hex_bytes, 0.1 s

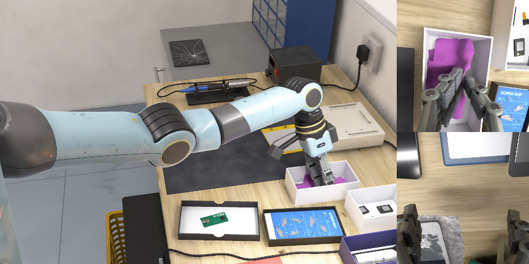R 309 707 134, -4 100 -1, 14 0 -99, 104. L 269 754 821, 30 94 -18, 20 -25 -95, 2. Camera 781, -2 59 81, 100 3 0

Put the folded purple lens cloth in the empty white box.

8008008008008008000027F88098077C381F7D9FFF
